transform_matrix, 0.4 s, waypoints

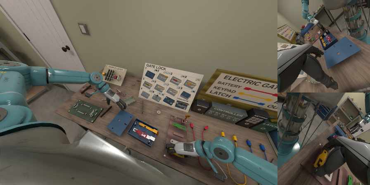R 276 -111 27, 0 0 -100, -18 98 0, 74, tips 15 3 124, 21 91 126, 4 93 125. L 346 328 91, 0 0 -100, -8 100 0, 96, tips 16 13 123, 22 -106 124, 4 -107 126. Base. Camera 104 35 621, 59 30 -75, 45 -89 0
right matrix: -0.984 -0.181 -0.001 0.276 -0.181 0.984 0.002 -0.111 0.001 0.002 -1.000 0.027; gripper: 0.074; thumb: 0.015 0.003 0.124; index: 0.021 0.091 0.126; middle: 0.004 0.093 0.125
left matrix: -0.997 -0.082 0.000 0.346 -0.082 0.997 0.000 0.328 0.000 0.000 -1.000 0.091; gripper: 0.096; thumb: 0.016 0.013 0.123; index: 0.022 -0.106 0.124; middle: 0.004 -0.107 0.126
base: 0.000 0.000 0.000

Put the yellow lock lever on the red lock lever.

right matrix: -0.984 -0.181 -0.001 0.276 -0.181 0.984 0.002 -0.111 0.001 0.002 -1.000 0.034; gripper: 0.054; thumb: 0.015 0.018 0.124; index: 0.020 0.083 0.126; middle: 0.004 0.085 0.125
left index: 0.021 -0.105 0.124
